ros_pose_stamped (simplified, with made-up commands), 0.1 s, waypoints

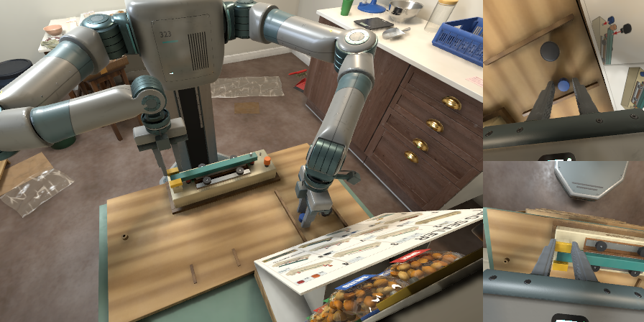R 448 -151 122, 1 0 -100, 0 100 0, 34. L 701 182 36, 0 0 -100, 96 -29 0, 40. Base. Camera 982 -131 688, -63 25 -73, 36 93 0
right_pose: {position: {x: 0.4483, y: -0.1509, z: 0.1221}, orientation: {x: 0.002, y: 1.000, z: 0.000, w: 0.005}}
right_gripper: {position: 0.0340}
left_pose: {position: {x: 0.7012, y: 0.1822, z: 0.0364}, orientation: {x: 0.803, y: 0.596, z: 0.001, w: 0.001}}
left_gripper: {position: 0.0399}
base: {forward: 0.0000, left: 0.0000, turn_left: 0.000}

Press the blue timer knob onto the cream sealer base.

right_pose: {position: {x: 0.4487, y: -0.1503, z: 0.1195}, orientation: {x: 0.002, y: 1.000, z: 0.000, w: -0.002}}
right_gripper: {position: 0.0000}
left_pose: {position: {x: 0.7021, y: 0.1821, z: 0.0351}, orientation: {x: 0.803, y: 0.596, z: 0.000, w: 0.001}}
left_gripper: {position: 0.0000}
base: {forward: 0.0000, left: 0.0001, turn_left: 0.000}
